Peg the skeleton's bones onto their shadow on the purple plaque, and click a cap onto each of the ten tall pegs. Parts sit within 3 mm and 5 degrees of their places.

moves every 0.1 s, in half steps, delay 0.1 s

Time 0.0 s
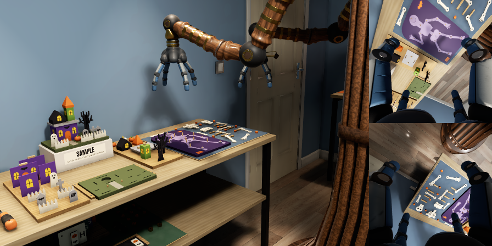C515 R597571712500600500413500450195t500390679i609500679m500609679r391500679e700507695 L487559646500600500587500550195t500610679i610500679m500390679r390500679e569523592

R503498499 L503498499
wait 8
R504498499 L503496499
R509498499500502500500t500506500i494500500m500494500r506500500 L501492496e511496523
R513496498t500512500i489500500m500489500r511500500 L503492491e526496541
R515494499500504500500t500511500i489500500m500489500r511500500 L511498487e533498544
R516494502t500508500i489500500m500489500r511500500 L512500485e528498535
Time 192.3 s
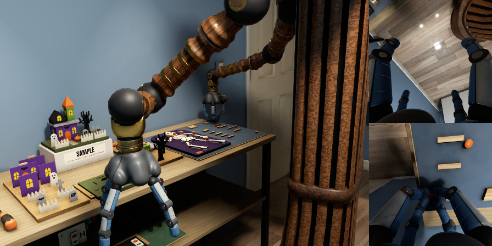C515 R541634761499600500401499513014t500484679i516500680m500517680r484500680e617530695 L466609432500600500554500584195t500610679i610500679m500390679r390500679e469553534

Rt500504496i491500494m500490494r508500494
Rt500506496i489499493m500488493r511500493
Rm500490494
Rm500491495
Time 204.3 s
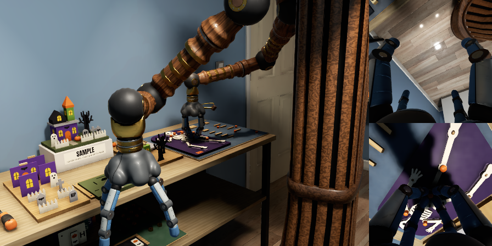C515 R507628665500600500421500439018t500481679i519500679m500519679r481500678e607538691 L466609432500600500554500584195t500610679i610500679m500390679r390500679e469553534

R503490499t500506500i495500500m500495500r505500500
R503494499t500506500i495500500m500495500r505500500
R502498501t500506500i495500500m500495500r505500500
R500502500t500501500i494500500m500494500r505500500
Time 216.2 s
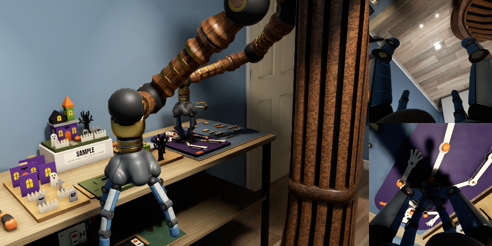C515 R497627667500600500421500439011t500485679i516500679m500516679r484500679e593528695 L466609432500600500554500584195t500610679i610500679m500390679r390500679e469553533

Rt500505500i494500500m500494500r506500500
R503502499t500505500i494500500m500494500r506500500
R503510499t500502498i496500497m500495497r504500497
R503518499t500505496i492500494m500491494r508500494
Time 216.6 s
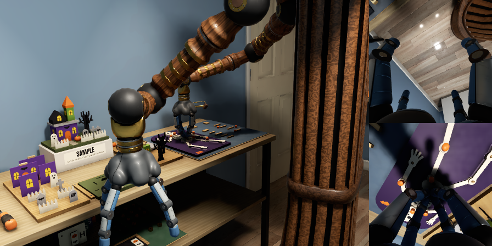C515 R497627667500600500421500439005t500488680i512500681m500513681r487500681e593528695 L466609432500600500554500584195t500610679i610500679m500390679r390500679e469553533

R503524499i491500494r509500494
R503526499
R503526499i492500496r508501496
hold
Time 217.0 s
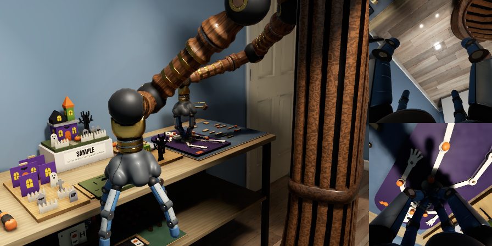C515 R496628667500600500421500439005t500488678i512500679m500512679r487499679e592528695 L466609431500600500554500584195t500610679i610500679m500390679r390500679e469553534

hold
R504512499t500503499i496500498m500496498r504500498e498500499
R504498499t500500501i499500500m500499500r501500500e501494503
R506484502t500499500i501500500m500501500r499500500e504490506
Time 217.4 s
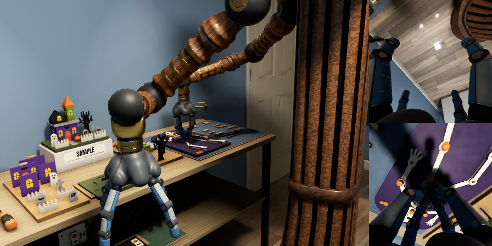C515 R496627667500600500421500439005t500487679i513500679m500512679r487499679e592527695 L466609432500600500554500584195t500610679i610500679m500390679r390500679e469553534

R513470507499504502500t500498500i502500500m500501500r498500500e512486508
R536468525499514502500t500496499i504500499m500505499r496500499
R560478547500524500500t500492500i508500500m500509500r492500500
R579488564500532500500m500508500
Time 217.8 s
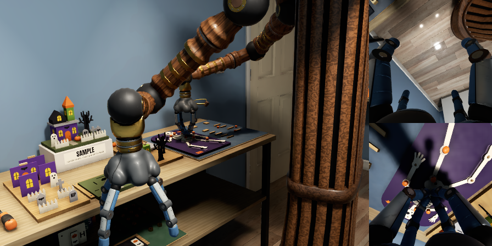C515 R501622671500600500417500445011t500484678i515500678m500515679r485499678e602525698 L465609432500600500554500584195t500610679i610500679m500390679r390500679e469553533

R589494572500536500500e596494504
R594498576500536500500e596492500
R592498575500536500500e593494495
R592498575501538498500e591496490
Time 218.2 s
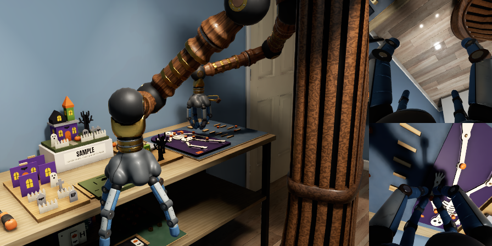C515 R521621687499600500405499469024t500478679i521500679m500522679r478499679e625524697 L466609432500600500554500584195t500610679i610500679m500390679r390500679e469553533

R592498575501538498500e586496486
R593500573500536500500e583494482
R593502573500536500500e575494480
R592502575501538498500
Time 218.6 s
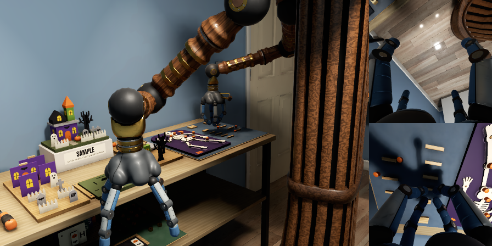C515 R541621703499600500400499497024t500478679i521500679m500522679r478499679e644522693 L466609432500600500554500584195t500610679i610500679m500390679r390500679e469553533

R591504572501536498500
R583506565500534500500
R573506558500530500500e540498482
R561508549501524498500
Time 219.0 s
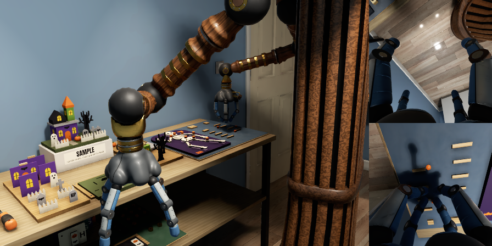C515 R560623719499600499403499524024t500478679i521500679m500522679r478499679e657522688 L466609432500600500554500584195t500610679i610500679m500390679r390500679e469553534

R548508538501520498500
R532506524500514500500
R524506515502508501500
R514506507503504499500
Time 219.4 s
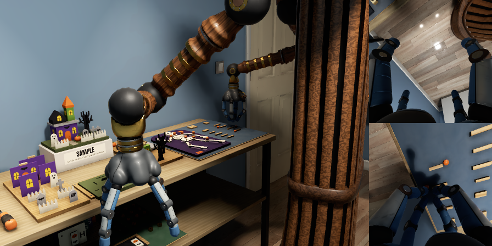C515 R570625727499600499407500536024t500478679i521500679m500522679r478499679e661523685 L466609432500600500554500584195t500610679i610500679m500390679r390500679e469553534

R508504503
R502500501500502500500
hold
hold
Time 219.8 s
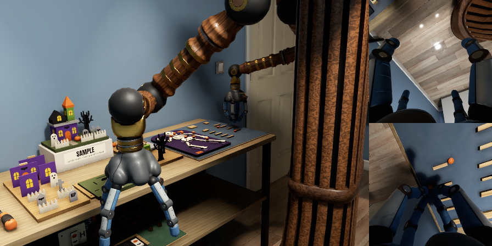C515 R571626728500600500408500538024t500478679i521500679m500522679r478499679e661524685 L466609432500600500554500584195t500610679i610500679m500390679r390500679e469553534

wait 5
R499498496
hold
hold
hold
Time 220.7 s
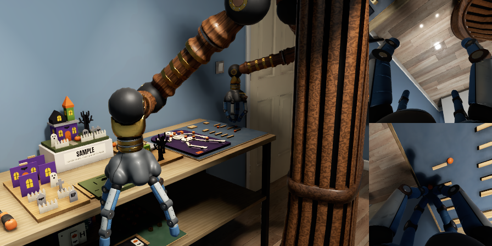C515 R571626728500600500408500538024t500478679i521500679m500522679r478499679e661524685 L466609432500600500554500584195t500610679i610500679m500390679r390500679e469553534

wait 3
R505506491
R507518486
R505526487
R503528492
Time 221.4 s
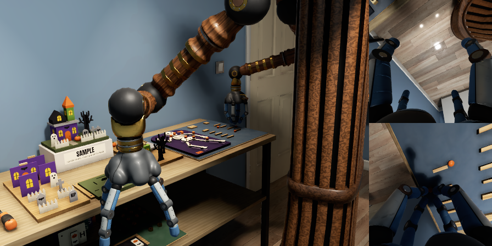C515 R572630726500600500408500538024t500478679i521500679m500522679r478499679e662526684 L466609432500600500554500584195t500610679i610500679m500390679r390500679e469553534

R502524494
R501518496e490504505
R501512498e492500506
R501506498e493504502
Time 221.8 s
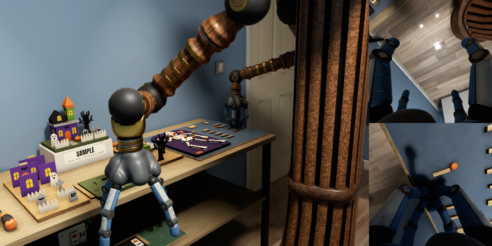C515 R572634726500600500408500538024t500478679i521499679m500522679r479499679e661527684 L466609432500600500554500584195t500610679i610500679m500390679r390500679e469553534

hold
Rr499501500
Rt500505500i495500500m500495500r505501500
hold
Rt500505500i494500500m500494500
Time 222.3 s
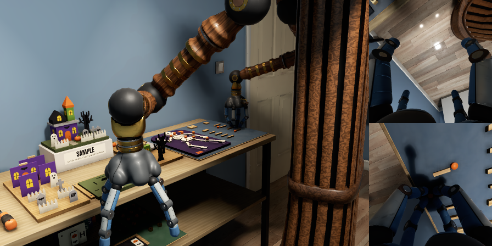C515 R572634726500600500408500538020t500481679i520499679m500521679r480500679e660527683 L466609432500600500554500584195t500610679i610500679m500390679r390500679e469553534

Ri496501499m501496499
R504506499501500498500t500503498i493501496m501493496r505500497
R505504498t500507496i490501494m501489494r510500495
Rt500508496i488501494m500487494r512500494
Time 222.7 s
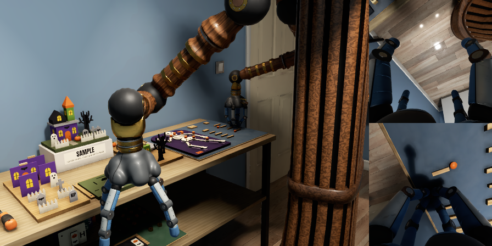C515 R572634726500600500408500538012t500485678i515499678m499517678r484501678e660527684 L466609432500600500554500584195t500610679i610500679m500390679r390500679e469553534

hold
hold
Rr511499494
hold
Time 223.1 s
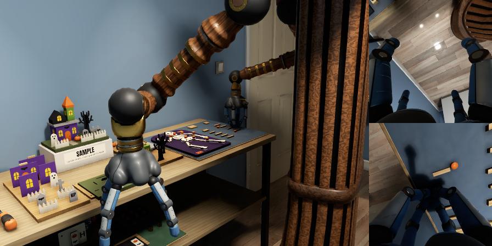C515 R572634726500600500408500538010t500486678i514500678m499516678r485500678e660527684 L466609432500600500554500584195t500610679i610500679m500390679r390500679e469553534

hold
R503490497
R502474494
R491458488500498500500
R478452477500496500500
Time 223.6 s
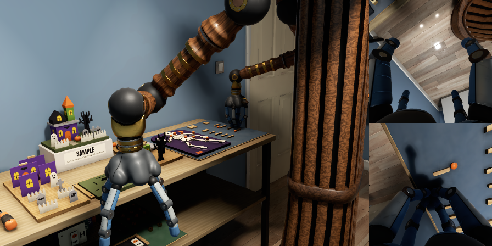C515 R572631725500600500407500538010t500486678i514500678m499515678r485500678e661525684 L466609432500600500554500584195t500610679i610500679m500390679r390500679e469553534

R457454455500492500500t500505497i491500495m501491495r509500495
R432460434500486500500t500504498i493500496m501493496r507500496e466488524
R417474422500482500500m501492496r508500496
R413488416500482500500i493501496m500493496r507500496
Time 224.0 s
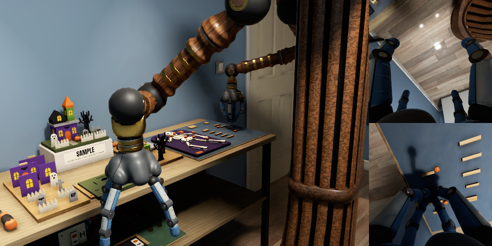C515 R560622715500600500405500530010t500486678i515499678m500515678r485500678e656523688 L466609432500600500554500584195t500610679i610500679m500390679r390500679e469553534

R412496414500482500500
R412496414500482500500e422516523
R412498412498482499500e416514521
R412498412497482501500e411518517
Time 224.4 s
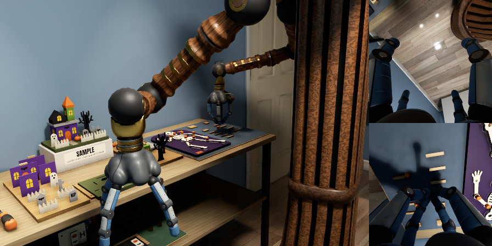C515 R541621697500600500401500517010t500485678i515499678m500515678r485500678e640527693 L466609432500600500554500584195t500610679i610500679m500390679r390500679e469553534

R412498414499482502500
R412500414500482500500
R412502414500482500500
R415504417499482502500e397516498
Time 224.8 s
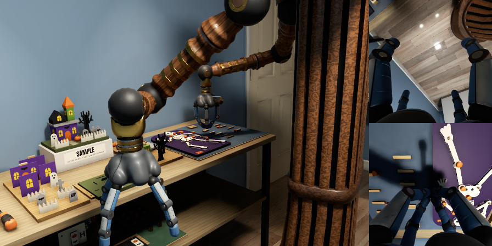C515 R521621678501600500400501503010t500485678i515499678m500515678r485500678e619532695 L466609432500600500554500584195t500610679i610500679m500390679r390500679e469553534

R423504424499484502500e405512494
R433506432499486502500e414514491
R447508445501488503500
R460506458501492503500
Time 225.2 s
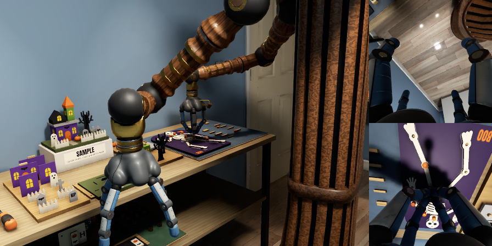C515 R504623662501600500400501491010t500486678i515499678m500515678r485500678e600534693 L466609432500600500554500584195t500610679i610500679m500390679r390500679e469553534

R472504471499494502500
R479504480500496500500r507499497
R488504487
R496504492499498502500
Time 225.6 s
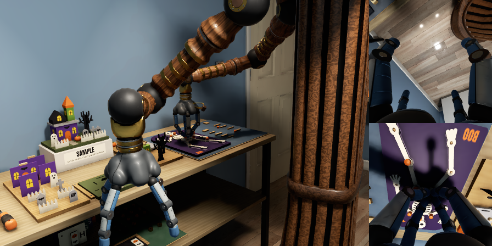C515 R498625656501600500401501487010t500485678i515499678m500515678r485500678e594536691 L466609432500600500554500584195t500610679i610500679m500390679r390500679e469553533

R501502498
hold
hold
hold
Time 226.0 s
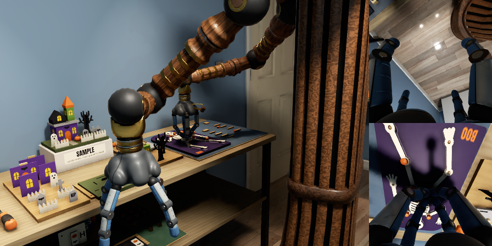C515 R497625656500600500401500487010t500485678i515499678m500515678r485500679e594536691 L466609432500600500554500584195t500610679i610500679m500390679r390500679e469553533

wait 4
R502500501
hold
hold
R503498499
Ri493500496m500494497r508500496
hold
hold
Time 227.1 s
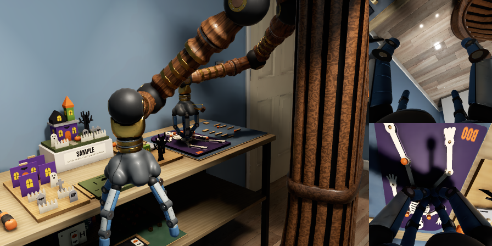C515 R498625656500600500401500487010t500485678i515499678m500515678r485500678e594536691 L466609432500600500554500584195t500610679i610500679m500390679r390500679e469553533

hold
R503508499
R503516499t500504498i495500497m500495498r506500497
R503514499t500501499i498500499m500498499r502500499
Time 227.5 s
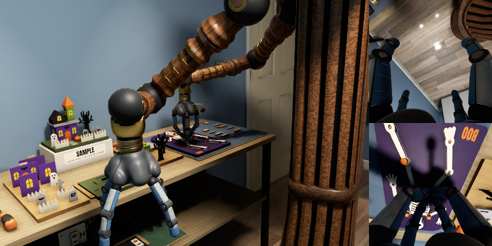C515 R498627656500600500401500487010t500485678i515499678m500515678r485500678e594537691 L466609432500600500554500584195t500610679i610500679m500390679r390500679e469553533

R503508499t500499500i501500500m500501500r499500500
R503504497t500498500i501500500r499500500
Rt500498500i502500500m500502500r498500500
Rt500497500i502500500m500502500r497500500
